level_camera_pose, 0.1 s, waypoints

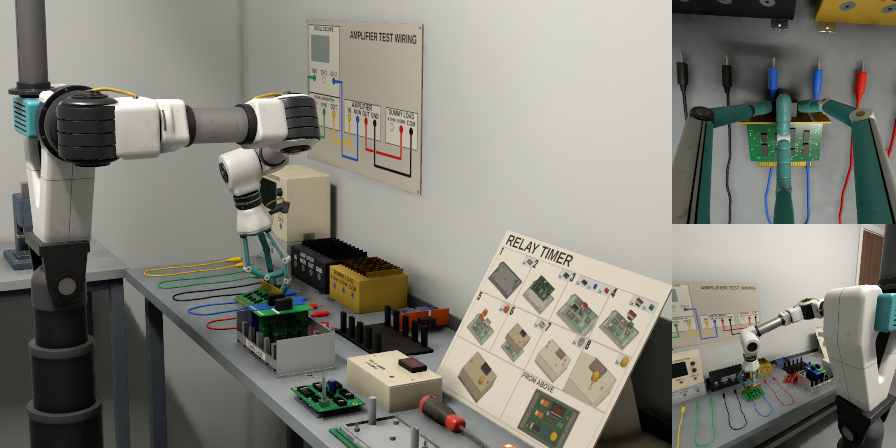R -143 650 2389, 23 97 11, -2 12 -99, 40, tips 0 -23 200, 21 13 200, 27 -16 165. Base. Camera 676, 0 21 98, 100 0 0
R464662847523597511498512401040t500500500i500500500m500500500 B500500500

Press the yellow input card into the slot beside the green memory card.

R464662847523597511498511401025t500505499i497494499
